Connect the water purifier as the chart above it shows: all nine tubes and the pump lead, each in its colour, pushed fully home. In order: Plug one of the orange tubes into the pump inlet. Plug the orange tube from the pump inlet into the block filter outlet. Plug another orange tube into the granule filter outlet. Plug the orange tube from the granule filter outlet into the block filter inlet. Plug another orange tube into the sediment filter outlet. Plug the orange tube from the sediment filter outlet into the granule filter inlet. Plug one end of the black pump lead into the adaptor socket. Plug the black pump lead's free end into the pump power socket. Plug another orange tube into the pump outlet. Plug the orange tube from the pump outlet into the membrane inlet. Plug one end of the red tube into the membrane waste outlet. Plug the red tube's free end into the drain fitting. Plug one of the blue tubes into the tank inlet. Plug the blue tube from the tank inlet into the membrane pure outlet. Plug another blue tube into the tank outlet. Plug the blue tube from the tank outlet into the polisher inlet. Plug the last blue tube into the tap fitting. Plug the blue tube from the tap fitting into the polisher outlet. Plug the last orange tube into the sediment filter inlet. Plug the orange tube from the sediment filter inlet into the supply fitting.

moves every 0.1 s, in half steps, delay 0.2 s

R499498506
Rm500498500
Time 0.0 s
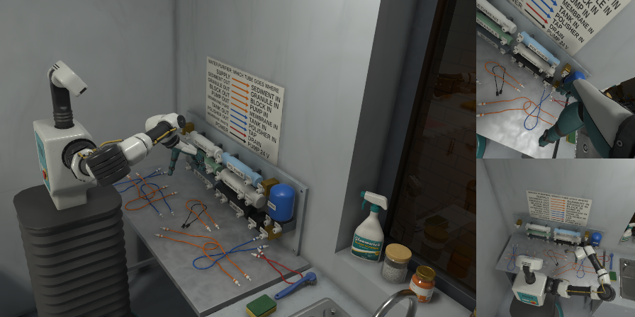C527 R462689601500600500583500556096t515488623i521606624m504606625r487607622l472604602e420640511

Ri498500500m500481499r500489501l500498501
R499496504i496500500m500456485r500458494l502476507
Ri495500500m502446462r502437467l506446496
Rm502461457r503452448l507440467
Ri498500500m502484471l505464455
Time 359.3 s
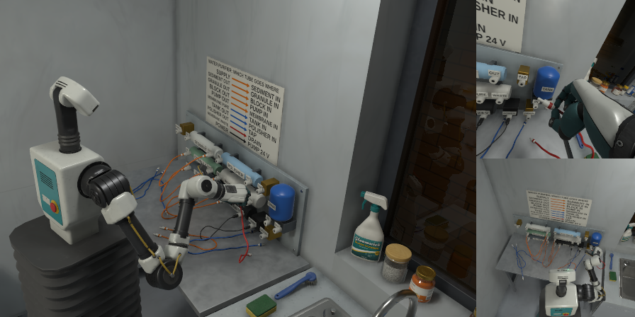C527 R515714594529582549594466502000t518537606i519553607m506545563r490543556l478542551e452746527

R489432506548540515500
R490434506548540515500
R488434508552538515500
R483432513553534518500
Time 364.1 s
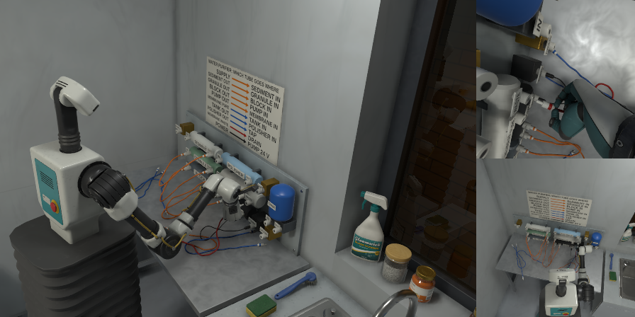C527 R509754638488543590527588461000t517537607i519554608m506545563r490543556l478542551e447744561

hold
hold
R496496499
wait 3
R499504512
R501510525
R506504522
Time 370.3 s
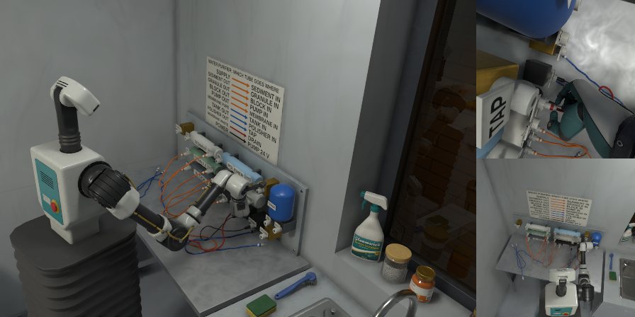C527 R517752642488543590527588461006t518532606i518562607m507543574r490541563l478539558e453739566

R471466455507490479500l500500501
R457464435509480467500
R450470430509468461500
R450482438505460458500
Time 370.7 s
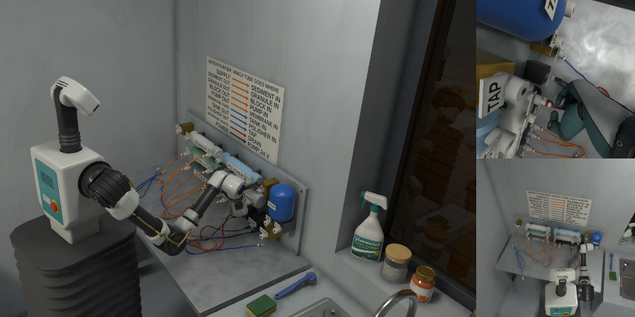C527 R513747636489541591538586466006t518532606i518562607m507543574r490541565l478539559e449745556

R456494447501458457500
R459498454497456458500
R462502457495454458500
R463504461494454460500
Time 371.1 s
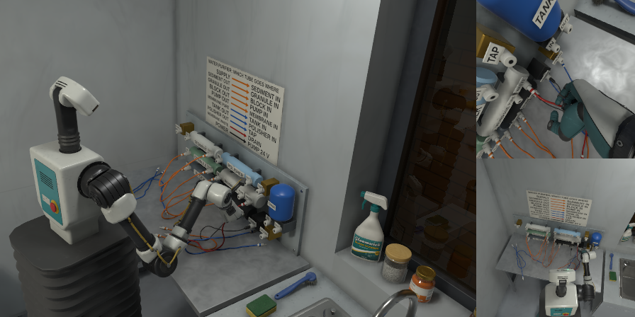C527 R502745622476544587570570484006t518532606i518562607m507543574r490541565l478539559e445750536

R463506461494456462500
R465508464492456461500
R467510464490454461500
R466512466490454461500
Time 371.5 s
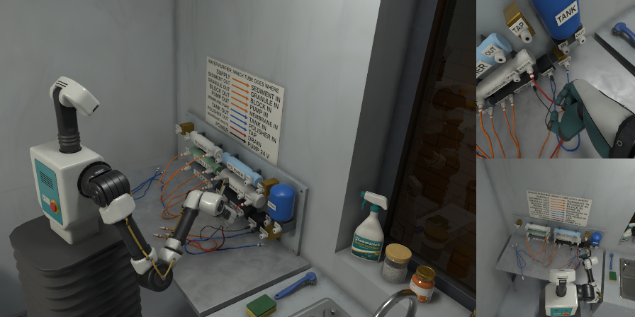C527 R495747613464557574589545508006t518532606i518562607m507543574r490541565l478539559e444749519

R466514468490452463500
R466516468489452465500
R468516468489452465500
R468520468489452465500
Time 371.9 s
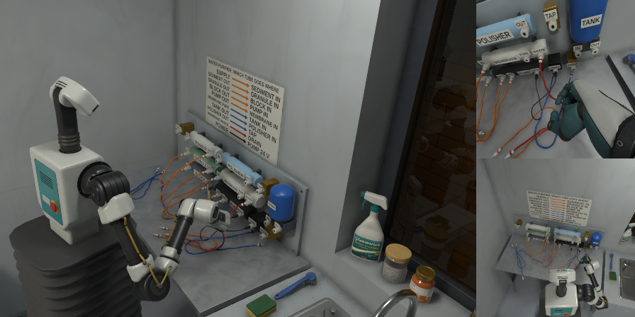C527 R487751603460575553589518542006t518532606i518562607m507543574r490541565l478539559e445743503

R466524470491450467500
R464528470490450469500
R464536468492452472500
R465546466493454476500
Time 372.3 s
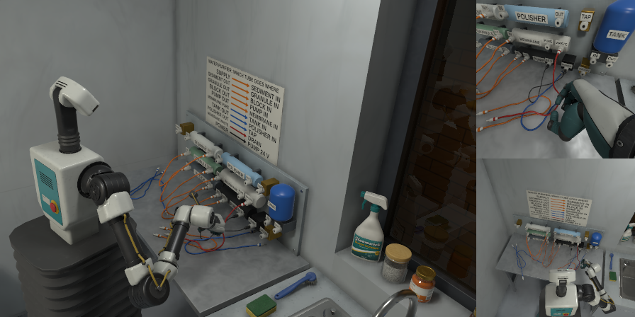C527 R481756596464586535574504567006t518532606i518562607m507543574r490541565l478539559e447735491

R471552471495468487500
R483550484498490500500
R493542494500502508500
R500524502502506509500
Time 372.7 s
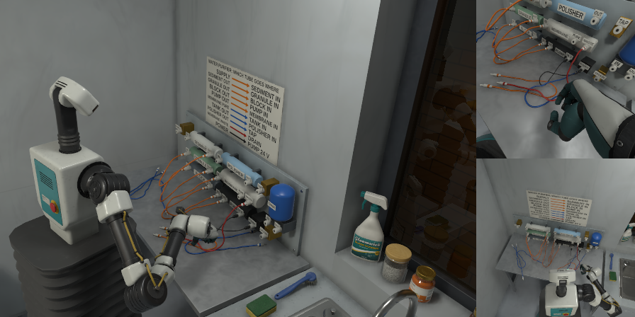C527 R474768588468592522553498585006t518532606i518562607m507543574r490541565l478539559e444732484

R501512504
R501504504500504502500
hold
hold
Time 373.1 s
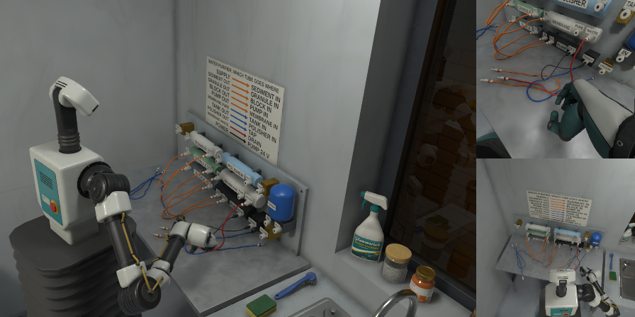C527 R474772588465591524555500583006t518532606i518562607m507543574r490541565l478539559e441734485

hold
hold
hold
R501498504
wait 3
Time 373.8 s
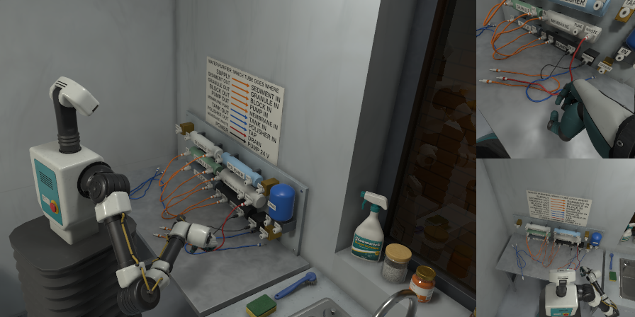C527 R475772589465591524556500583006t518532606i518562607m507543574r490541565l478539559e441734486

B501503505
B504512518
B507523536
R495498513 B509532550
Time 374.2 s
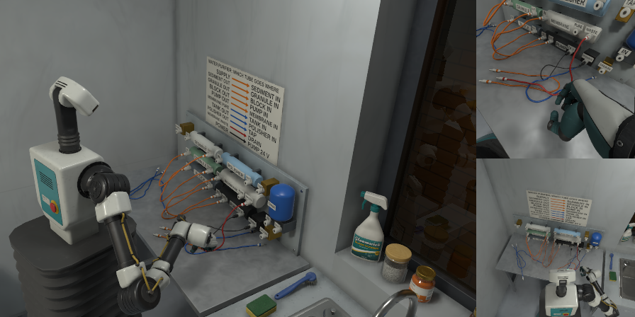C527 R474772590465590524555500583006t518532606i518562607m507543574r490541565l478539559e441734489

B510538557
B510536555
B509529546
B506519530
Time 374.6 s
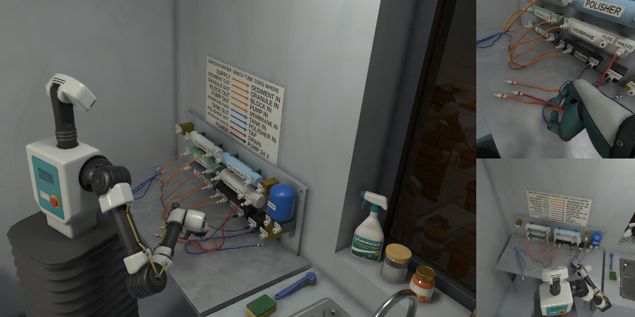C527 R459771618462591518542500591006t518532606i518562607m507543574r490541565l478539559e442736514

hold
hold
hold
hold
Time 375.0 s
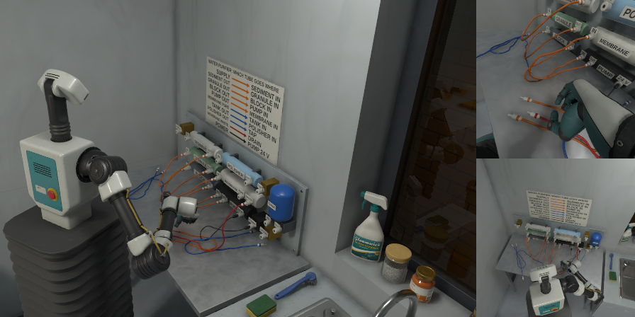C527 R451772630461591515535500594006t518532606i518562607m507543574r490541565l478539559e444734521

hold
hold
hold
hold
